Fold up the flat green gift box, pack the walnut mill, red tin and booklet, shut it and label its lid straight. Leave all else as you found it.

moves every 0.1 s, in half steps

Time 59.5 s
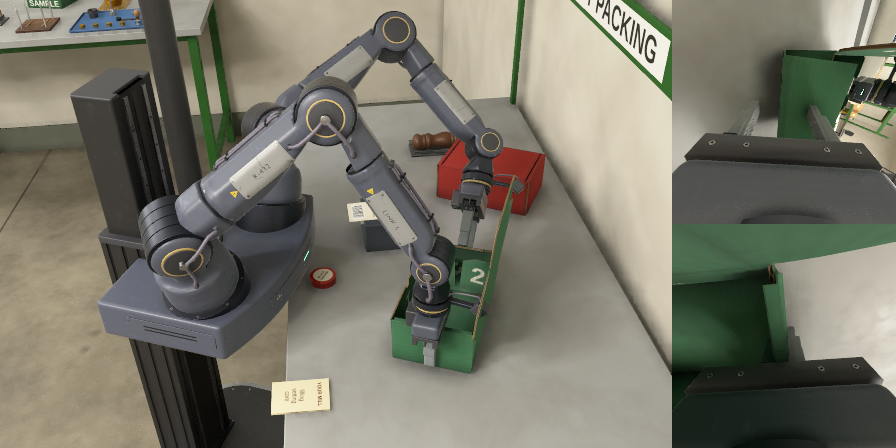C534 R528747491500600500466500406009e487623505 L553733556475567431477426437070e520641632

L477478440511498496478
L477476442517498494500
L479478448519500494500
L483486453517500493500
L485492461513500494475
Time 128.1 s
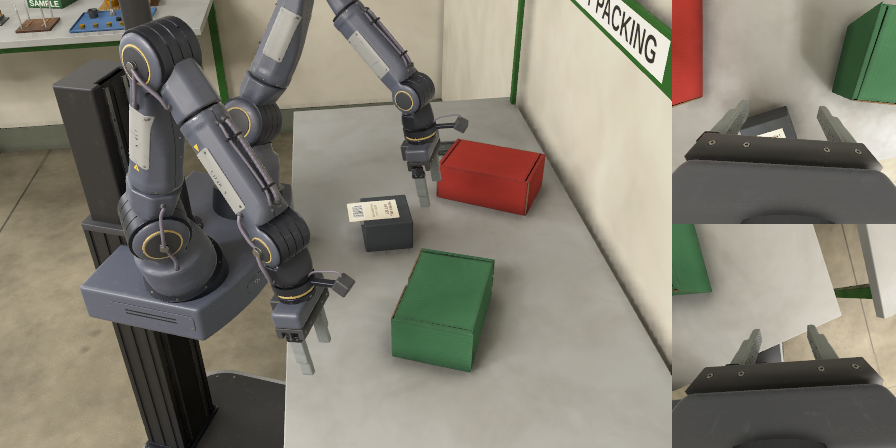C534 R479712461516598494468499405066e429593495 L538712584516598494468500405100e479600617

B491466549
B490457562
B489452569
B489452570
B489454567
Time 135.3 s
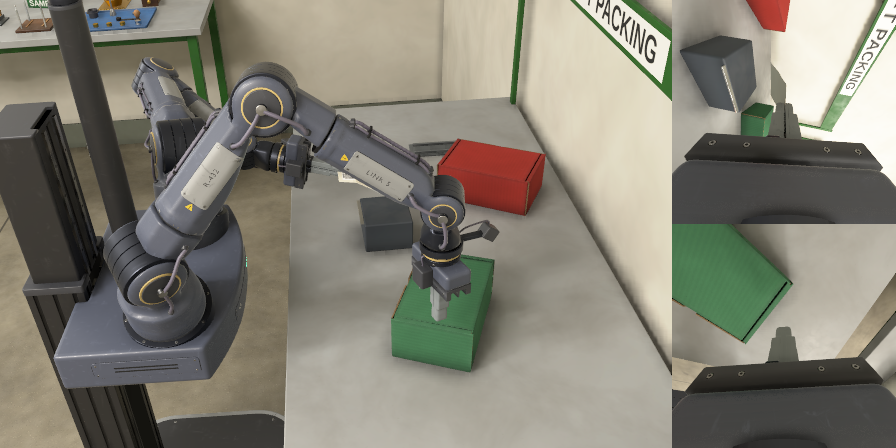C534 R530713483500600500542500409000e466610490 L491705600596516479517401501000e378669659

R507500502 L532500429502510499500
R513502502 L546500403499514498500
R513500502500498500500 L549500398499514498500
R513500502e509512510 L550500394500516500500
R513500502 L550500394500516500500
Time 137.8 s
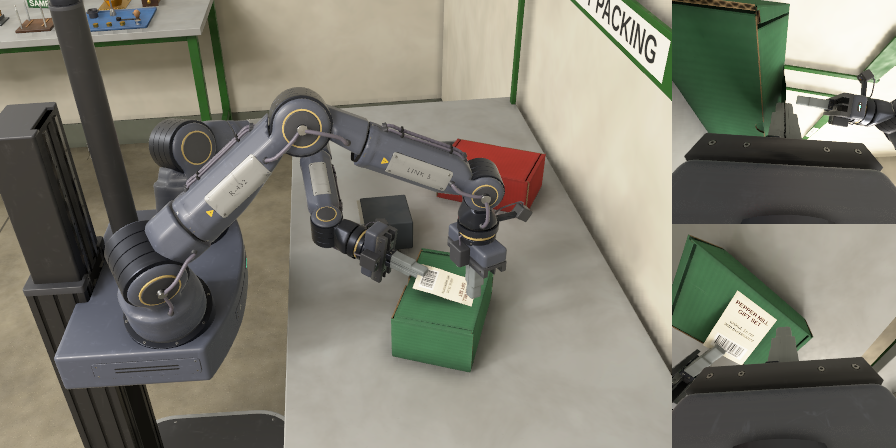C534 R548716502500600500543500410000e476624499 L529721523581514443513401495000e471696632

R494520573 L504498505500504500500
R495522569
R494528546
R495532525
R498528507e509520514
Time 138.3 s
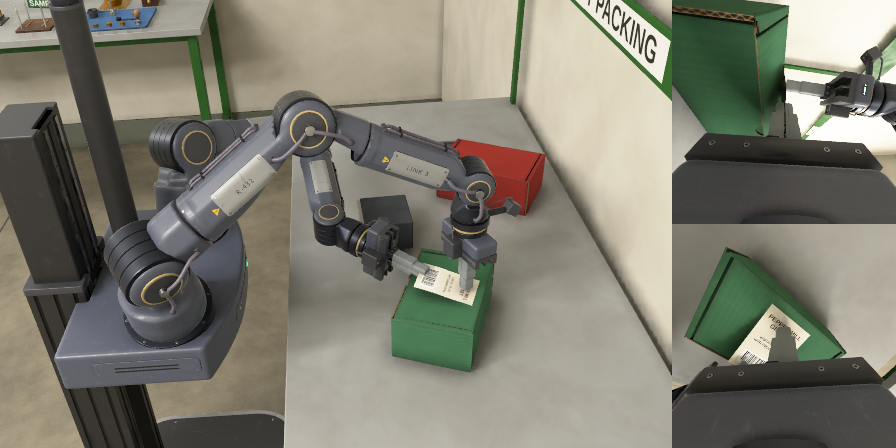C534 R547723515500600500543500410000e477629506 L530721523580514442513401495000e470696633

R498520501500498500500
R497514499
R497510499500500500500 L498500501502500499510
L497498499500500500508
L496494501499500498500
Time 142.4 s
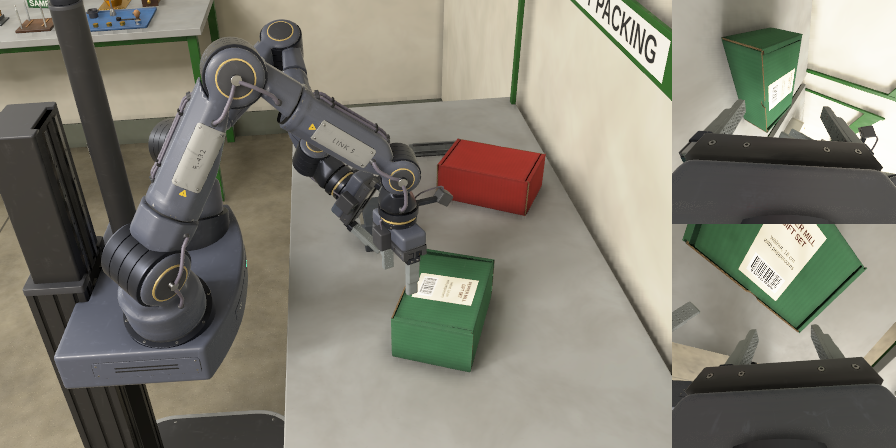C534 R513710506500600500543500410084e453604502 L516708542569548446547413482110e459646642

R420472423501500502534e442456443
R420472423e439460442
R424474428
R451482453
R479494481
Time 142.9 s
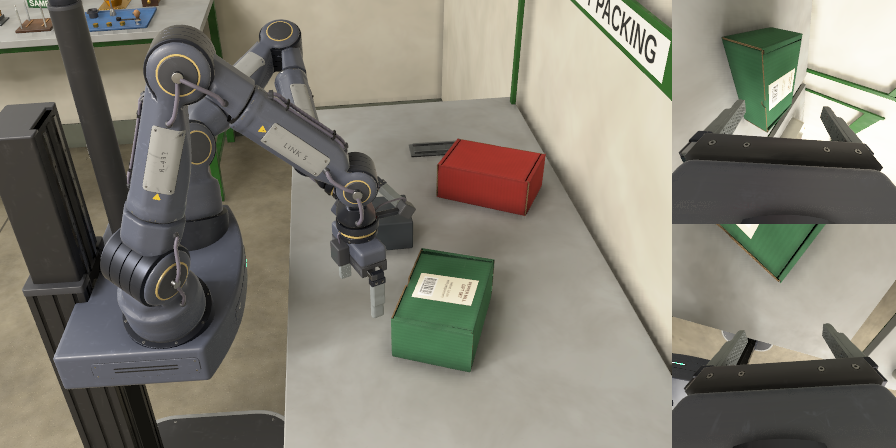C534 R497704490500600501543501410110e438594487 L515708542569548446547413482110e459646642

hold
hold
R499498498
hold
hold
hold
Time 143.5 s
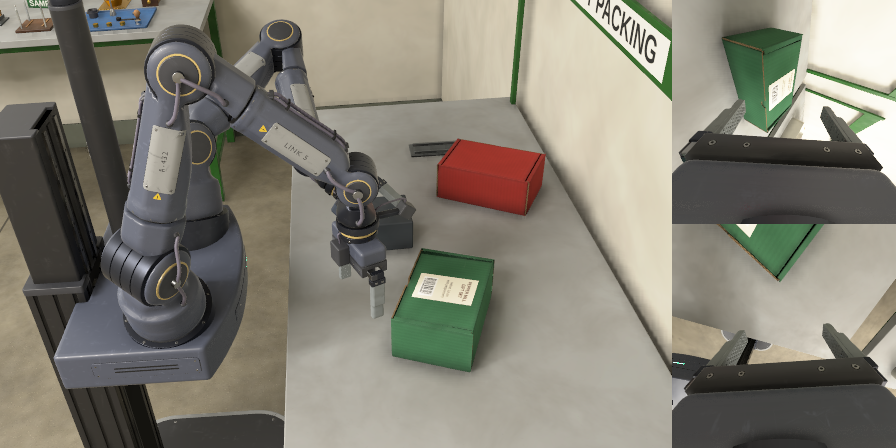C534 R497705490499600500543500410110e438594487 L516708542569548446547413482110e459646642

hold
hold
hold
hold
hold
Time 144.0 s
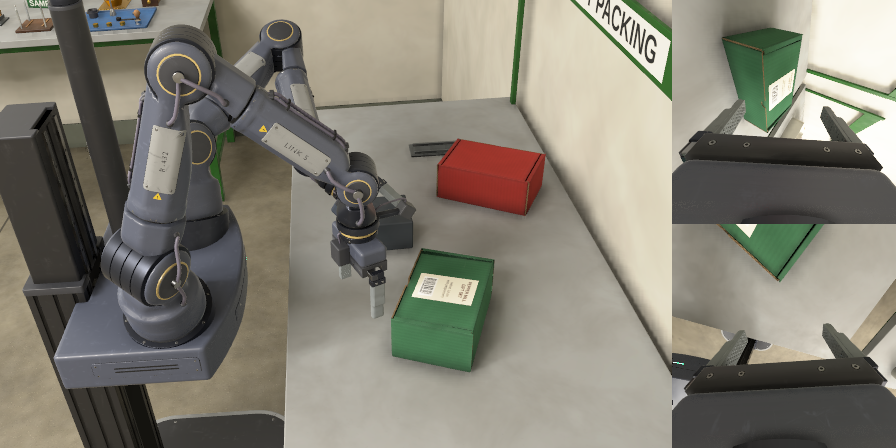C534 R497705490499600500543500410110e438594487 L516708542569548446547413482110e459646642

done
